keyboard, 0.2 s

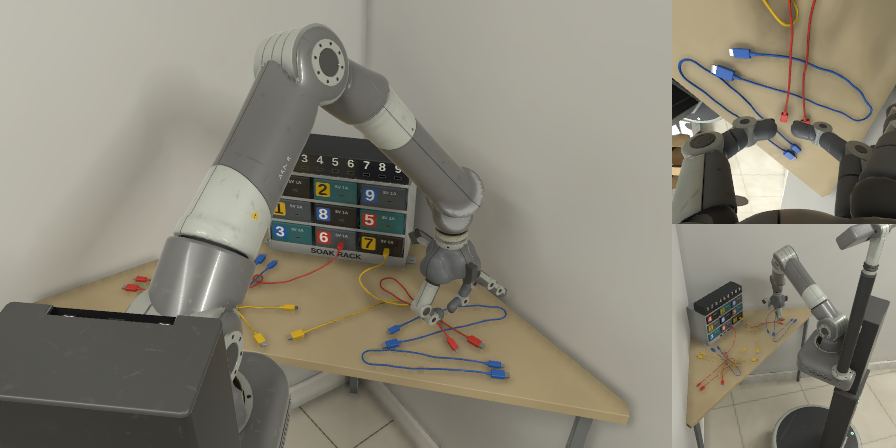R 212 882 917, 3 100 -4, 81 0 58, 16, tips 0 -21 158, 30 125 157, 0 18 160, -30 125 157. Base. Camera 955, 0 59 81, 100 1 0

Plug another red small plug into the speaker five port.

> d5 f8 s2 e4 x1
